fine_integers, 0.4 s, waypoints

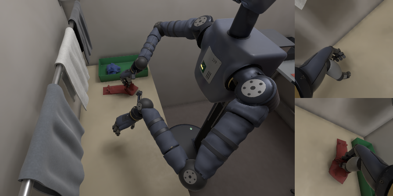R 495 -258 895, 0 0 -100, 91 -41 0, 0, tips 17 37 126, 22 53 126, 4 52 126, -13 47 122, -27 49 110. L 519 80 914, 0 0 -100, -100 3 0, 52, tips 15 -13 124, 21 -80 125, 4 -80 125, -13 -81 122, -27 -83 109. Base. Camera 463 497 1636, -9 -64 -76, -99 14 0
49510,-25770,89457,26340,17094,6,2,1658,3731,12551,2153,5252,12631,388,5213,12558,-1275,4750,12205,-2711,4884,10959,51878,8048,91363,21818,-22564,49,5215,1483,-1309,12424,2102,-8026,12540,379,-8023,12505,-1272,-8096,12170,-2735,-8318,10917,0,0,0

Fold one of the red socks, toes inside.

51952,-27498,89014,25298,18611,136,0,2001,7808,10373,1854,2908,11485,476,4172,11982,-1272,4731,12197,-2702,4881,10959,51855,8056,91377,21819,-22565,47,5211,1489,-1299,12425,2098,-7987,12530,383,-8076,12502,-1269,-8115,12172,-2738,-8335,10915,-1,1,0
